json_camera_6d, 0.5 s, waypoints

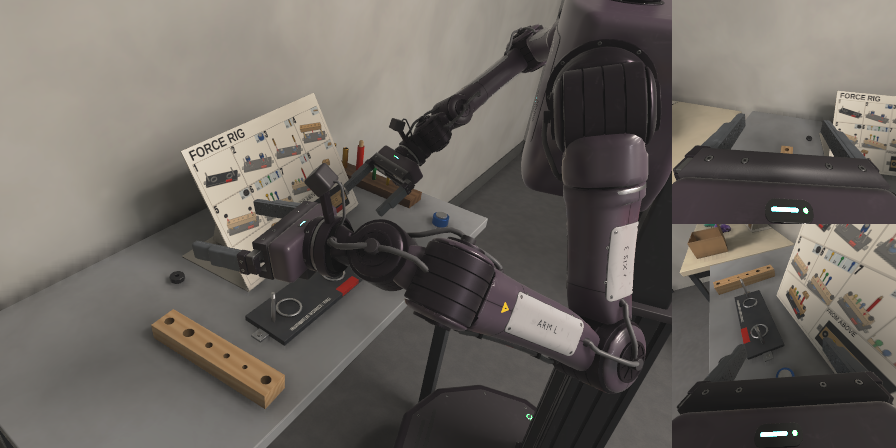R 64 -59 1102, -72 68 -11, -55 -48 68, 110. L -128 5 643, -87 -14 47, 48 -45 75, 110. Base. Camera 684, 5 -83 -55
{"right": {"position": [0.064, -0.059, 1.102], "rotation": [-0.414, -0.555, -0.722, -0.553, -0.477, 0.684], "gripper": 0.110}, "left": {"position": [-0.128, 0.005, 0.643], "rotation": [-0.103, -0.882, -0.460, 0.480, -0.449, 0.754], "gripper": 0.110}, "base": [0.000, 0.000, 0.000]}

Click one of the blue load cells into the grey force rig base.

{"right": {"position": [0.071, -0.049, 1.105], "rotation": [-0.446, -0.536, -0.716, -0.523, -0.493, 0.695], "gripper": 0.110}, "left": {"position": [-0.128, 0.005, 0.643], "rotation": [-0.102, -0.882, -0.460, 0.480, -0.449, 0.754], "gripper": 0.110}, "base": [0.000, 0.000, 0.000]}
